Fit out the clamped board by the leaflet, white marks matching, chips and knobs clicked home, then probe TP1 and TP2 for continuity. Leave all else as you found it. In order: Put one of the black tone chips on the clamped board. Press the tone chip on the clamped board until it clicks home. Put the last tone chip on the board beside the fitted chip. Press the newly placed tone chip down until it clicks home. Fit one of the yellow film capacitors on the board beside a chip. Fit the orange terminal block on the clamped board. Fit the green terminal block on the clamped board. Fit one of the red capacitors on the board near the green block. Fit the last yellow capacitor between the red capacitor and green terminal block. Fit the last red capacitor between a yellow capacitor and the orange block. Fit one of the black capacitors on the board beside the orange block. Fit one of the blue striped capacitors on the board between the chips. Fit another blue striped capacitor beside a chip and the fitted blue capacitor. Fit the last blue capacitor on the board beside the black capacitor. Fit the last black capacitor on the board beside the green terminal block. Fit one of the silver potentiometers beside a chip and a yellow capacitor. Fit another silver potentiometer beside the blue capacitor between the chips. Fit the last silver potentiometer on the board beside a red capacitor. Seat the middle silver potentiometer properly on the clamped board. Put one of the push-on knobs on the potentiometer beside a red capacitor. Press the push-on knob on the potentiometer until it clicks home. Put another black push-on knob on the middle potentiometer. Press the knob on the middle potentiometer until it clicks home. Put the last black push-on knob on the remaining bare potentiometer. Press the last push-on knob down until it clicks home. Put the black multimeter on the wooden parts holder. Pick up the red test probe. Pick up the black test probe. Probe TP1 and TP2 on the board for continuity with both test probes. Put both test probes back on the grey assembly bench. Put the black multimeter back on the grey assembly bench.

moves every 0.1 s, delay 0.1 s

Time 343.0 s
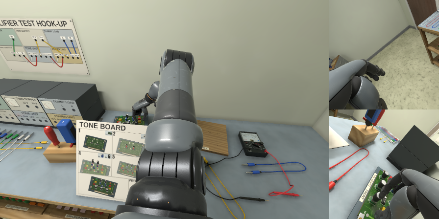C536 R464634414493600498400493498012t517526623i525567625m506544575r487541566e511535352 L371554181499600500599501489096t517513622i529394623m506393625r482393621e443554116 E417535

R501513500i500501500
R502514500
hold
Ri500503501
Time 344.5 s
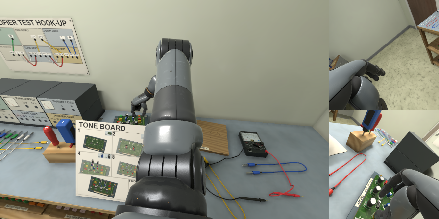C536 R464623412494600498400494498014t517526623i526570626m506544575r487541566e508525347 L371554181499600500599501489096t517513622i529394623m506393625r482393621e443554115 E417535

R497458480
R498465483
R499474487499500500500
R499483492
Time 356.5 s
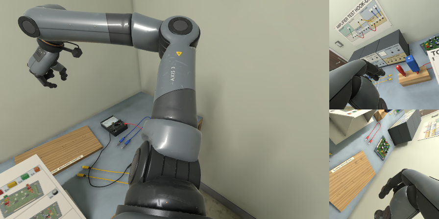C536 R400555373481581555427526437012t517526623i525567625m506544575r487541566e510517343 L371554181499600500599501489096t517513622i529394623m506393625r482393621e443554116 E417535

hold
hold
hold
B500500500
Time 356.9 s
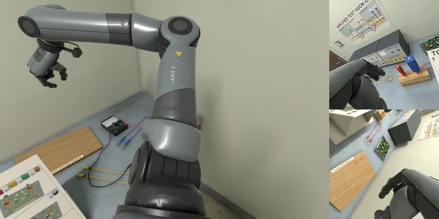C536 R400555373481581555427526437012t517526623i525567625m506544575r487541566e510517343 L371554181499600500599501489096t517513622i529394623m506393625r482393621e443554116 E417535

B501500496
B504500485
B509500470
R500501502 L499500502 B513499453
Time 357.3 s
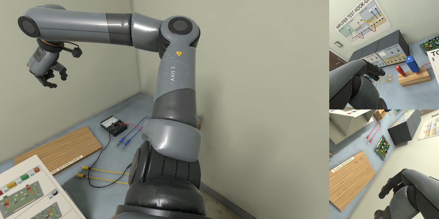C536 R400554373481581555427526437012t517526623i525567625m506544575r487541566e510517343 L371554181499600500599501489096t517513622i529394623m506393625r482393621e442554116 E417535

B516499440
R500501503 L498501504 B519499430
B521498425
R501500501 B522498420
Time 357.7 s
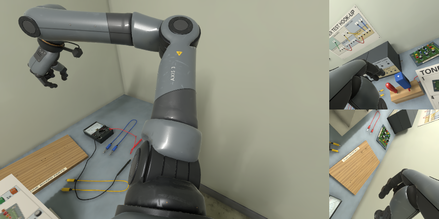C536 R401555373482581555427526437012t517526623i525567625m506544575r487541566e511516343 L371554181499600500599501489096t517513622i529394623m506393625r482393621e443554116 E417535

B522498420
B521498424
B519498431
B517498441
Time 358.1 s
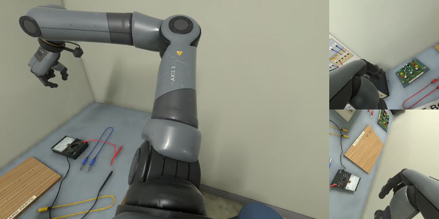C536 R401555373482581555427526437012t517526623i525567625m506544575r487541566e511516343 L371554181500600500599500489096t517513622i529394623m506393625r482393621e443554116 E417535

R501499499 L502499499 B513499455
B509499470
R500499497 L502499497 B505499486
L502499496
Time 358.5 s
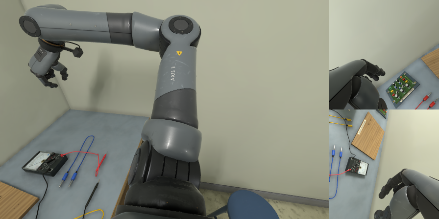C536 R401555373481582555427526437012t517526623i525567625m506544575r487541566e511516342 L371554181500600500599500489096t517513622i529394623m506393625r482393621e443554116 E417535

R500499497 L501500497
hold
hold
hold
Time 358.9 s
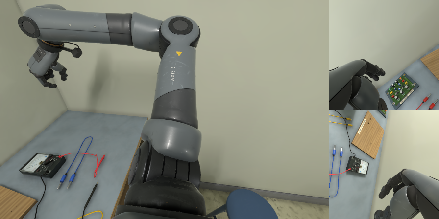C536 R400555373481581555427526437012t517526623i525567625m506544575r487541566e510517343 L371554181499600500599501489096t517513622i529394623m506393625r482393621e443554116 E417535

R500500501
hold
hold
B500500500
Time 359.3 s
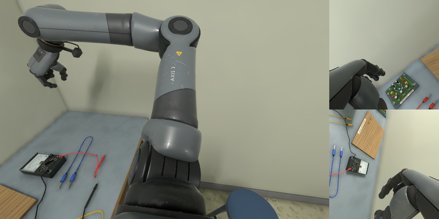C536 R401555373482581555427526437012t517526623i525567625m506544575r487541566e510517343 L371554181499600500599501489096t517513622i529394623m506393625r482393621e443554116 E417535

E510501
E534502
E566504
E599505
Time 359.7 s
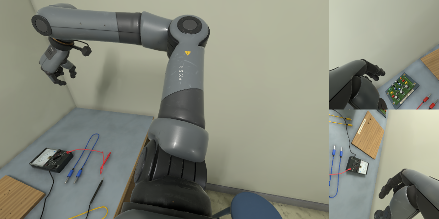C536 R412555380486581556423526442012t517526623i525567625m506544575r487541566e519517342 L368554191499600500598501481096t517513622i529394623m506393625r482393621e435554121 E421536

E626507
E642508
E645508
E636507
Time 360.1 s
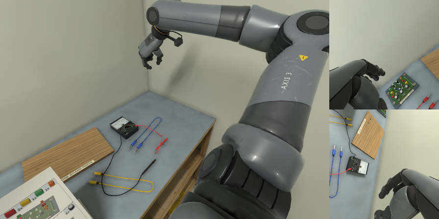C538 R503554406516581556404526490012t517526623i525567625m506544575r487541566e576516318 L368553265500600501575501434096t517513622i529394623m506393625r482393621e390554171 E452537

E614506
E583504
hold
hold
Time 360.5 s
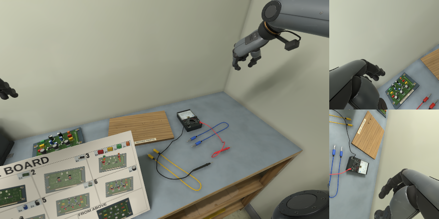C539 R585553386540581542410526535012t517526623i525567625m506544575r487541566e610515275 L401553323500600501537501407096t517513622i529394623m506393625r482393621e377553229 E479539

hold
hold
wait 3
Rt500499500i500502500
Rt499489502i501514500m500502507r500500503
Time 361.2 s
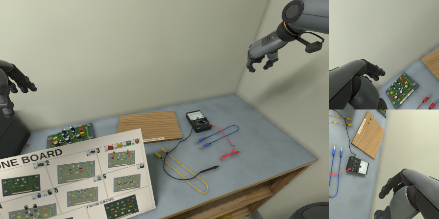C539 R592553382542581540412526539012t517526623i525567625m506544575r487541566e612515270 L405553327500600501533501405096t517513622i529394623m506393625r482393621e377553234 E482539

Rt499469500i503533497m500516526r500504520
Rt500453493i505550488m500554539r498534545
Rt501450483i505549481m500577527r495570541
Rt501465484m500572506r493585516
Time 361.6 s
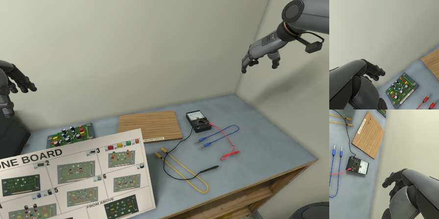C539 R592553382542581540412526539083t516491622i529607620m506573611r486554601e612515270 L405553327500600501533501405096t517513622i529394623m506393625r482393621e377553234 E482539

Rt500481488i502515490
Rm500516493
Rr499508495
Rt500497496
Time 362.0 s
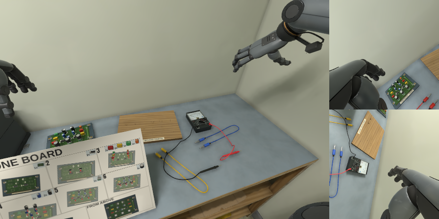C539 R592553382542581540412526539096t517465609i532629606m506630608r480629605e612515270 L405553327500600501533501405096t517513622i529394623m506393625r482393621e377553234 E482539

R500500500t500502502i500498502m500498502r500499502
R496504503499498501500t500510508i499492507m500492507r501493507 L498497501502500502500
R490509506498495502500i499491508m500491508r501491508 L496493502504501504500
R484516510496492503500t500505504i500496503m500497502 L493488503507501506500
R479521514495490504500t500498499i500499501m500499501r500498501e513565538 L491485505510502508500
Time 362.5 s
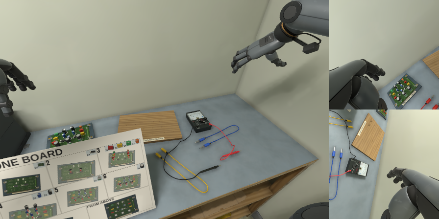C539 R590555384539583541410526535096t517471613i531624612m506625613r480624610e613519273 L404551328497600504532504405096t517513622i529394623m506393625r482393621e377553234 E482539

R476525517494488506500t500502501i500496503m500496503r500497502e503567543 L489482506512502510500
R471526520494486506500t500502501i500498501m500498501e490551542 L488480507513502510500
R468527519493485505500t500499499i500498501m500498501r500498501 L486479506514502511500
R467527518493485505500t500502501i500498501m500498501r500499501 L485480506514502511500
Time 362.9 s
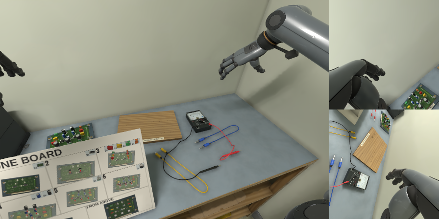C539 R579565390525589539403520516096t517472614i531620615m506621616r481620613e614544290 L399544330484597520527524407096t517513622i529394623m506393625r482393621e376552229 E482539

R468527518493486506500t500500501m500499501 L485479506514502511500
R470527519494486506500t500499500i500500501 L486479506514502511500
R471527519494486506500t500501501i500501499 L487480507514502511500
R471527519493486506500i500499501m500499501 L487480507513503512500
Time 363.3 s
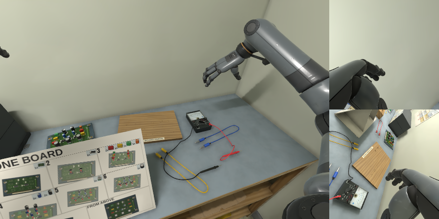C539 R565577398510594533401513493096t517473615i530619615m506620616r481619614e603556306 L393534334469586540519547414096t517513622i529394623m506393625r482393621e376552224 E482539

R473524517494487506500t501500500e461503528 L486481507513503512500
R476520515495489505500t500499499i500499500m500499500e462496523 L485480506514502511500
R482515511497492503500t500504502i500498501m500498501 L486480506514502511500
R488510507498495502500t499500500i500499500m500500501 L487480506514502511500
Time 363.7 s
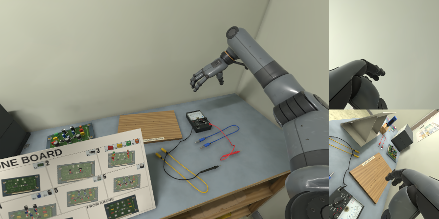C539 R553588405495597525404502473096t517473615i530618616m506619617r481619614e585557318 L386525337457570557506565424096t517513622i529394623m506393625r482393621e376554220 E482539

R495506503499497501500t500503501i500498501m500499500 L488483506513502510500
Rt500505502i500496502m500498500 L490486505511502509500
Rt500508503i500496502m500497500 L492490504508501506500
R501499500t500498499i500502499m500501500 L495493503505501504500
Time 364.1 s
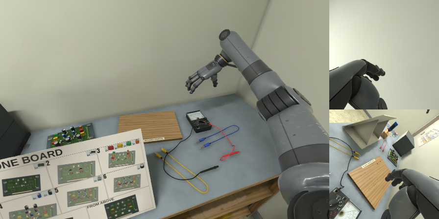C539 R549591407492597522405500467096t517477617i530616617m506618617r481619614e578556321 L381517340450551570492578438096t517513622i529394623m506393625r482393621e376558219 E482539

L497496501
L499499500501500501500
Rm500501500 L500500500
Ri500501500
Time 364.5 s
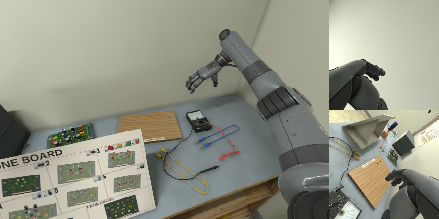C539 R549591407492597523405500468096t517476616i530617616m506618617r481619614e578556322 L379514341448545572489580442096t517513622i529394623m506393625r482393621e376560220 E482539

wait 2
R500501500 L500501500
R500507500e500507500 L500507500e500506499
R500516500e500516500 L500516500e500514499
R500523500e500522500 L500523500e500521499
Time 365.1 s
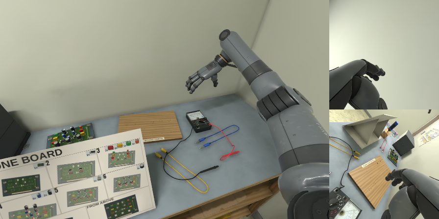C539 R549591408492597523405500468096t517475616i530618616m506619617r481619614e578556322 L379515341448545573489581442096t517513622i529394623m506393625r482393621e376560220 E482539

R500524500e501521500 L500524500e500523499
R500522500e500521500 L500522500e500522499
R500518500e500519500 L500519499e500519500
R500521499e500521500 L500520499e500521500
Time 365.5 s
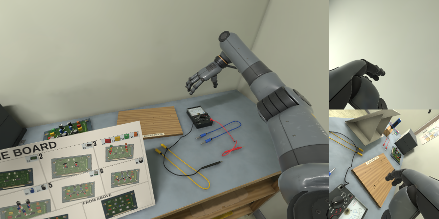C539 R549593407492597523405500468096t517475616i530618616m506619617r481619614e578557321 L379516341448545573489580442096t517513622i529394623m506393625r482393621e376561219 E482539

R500517500e500518500 L500517500e500518500
R500517500e499517500 L500517500e499517501
R501514500e500517500 L500515500e500516501
R500508500e499511500 Le499509501
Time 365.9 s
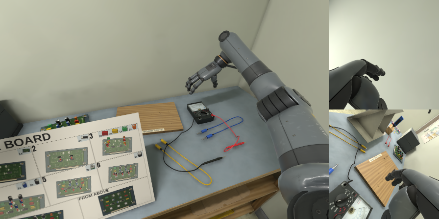C539 R549593407492597523405500468096t517475616i530618616m506619617r481619614e578557321 L379516341448545572489580442096t517513622i529394623m506393625r482393621e376561219 E482539

hold
R500499499
hold
hold
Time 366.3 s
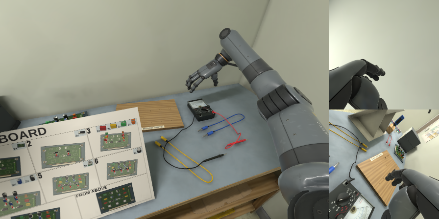C539 R549590407492597523405500468096t517475616i530618616m506619617r481619614e578555322 L379514341448545573489581442096t517513622i529394623m506393625r482393621e376559220 E482539

R500511501500501500500t500502500i500498501m500498501r500497501
R499522503t500505502i499495503m500495503r501494504 L500501500
R499533504500502500500t500505502
R500539504500503500500t500504502i500496503m500496503
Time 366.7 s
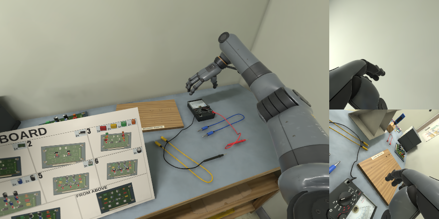C539 R549595408492597523405500469096t517477617i530616617m506617618r481617615e578557322 L379514341448545573489581442096t517513622i529394623m506393625r482393621e376559220 E482539

R500539503t500507503i500497501m500499500
R500533502500501500500t500499500i500499501m500499501
R500527501t500501500i500497501m500498500
R500522500t500514503i499490504m500494502
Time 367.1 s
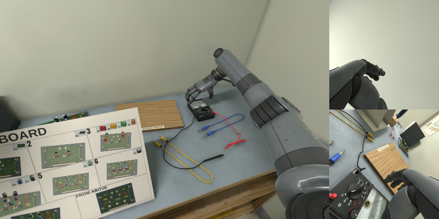C539 R549611409493597523404500471096t517483619i530612620m506614620r481613618e575563321 L379514341448545573489580442096t517513622i529394623m506393625r482393621e376559220 E482539

R500517499t500500499i500500501m500500501
R500513500t500497499i500503499
R500512500
R500511500m500501499
